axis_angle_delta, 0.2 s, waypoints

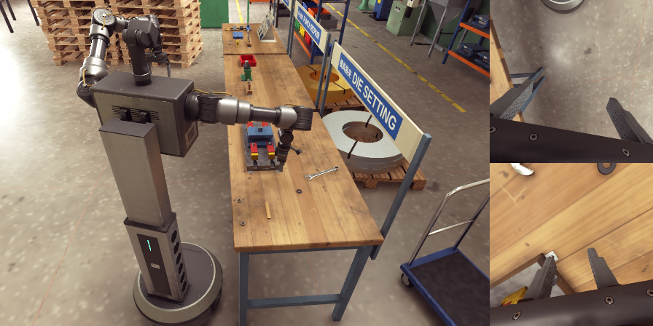R 379 -544 83, 0 0 -100, -100 3 0, 48. L 590 229 447, 0 0 -100, 0 100 0, 110. Base. Camera -960 -649 1163, 76 18 -62, 24 -97 1

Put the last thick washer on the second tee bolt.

right position: -3.4 -4.6 -1.3; rotation: 0.00 0.00 -1.00 26.5
left position: 0.0 0.0 0.0
base: 0.0 0.0 0.0
